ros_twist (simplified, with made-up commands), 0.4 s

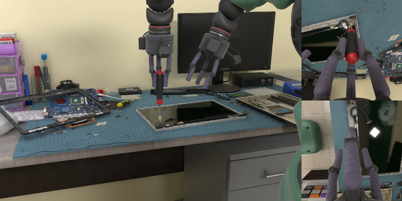R 701 50 150, 1 42 -91, 86 47 23, 51. L 699 177 157, 8 -1 -100, -34 94 -3, 25. Camera -185 429 364, 93 -24 -28, -25 -97 -2

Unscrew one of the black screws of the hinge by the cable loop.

right_twist: {linear: {x: 0.000, y: 0.000, z: 0.000}, angular: {x: 0.00, y: 0.00, z: 0.00}}
right_gripper: {position: 0.051}
left_twist: {linear: {x: -0.004, y: -0.001, z: -0.001}, angular: {x: -0.15, y: 0.02, z: 2.14}}
left_gripper: {position: 0.000}
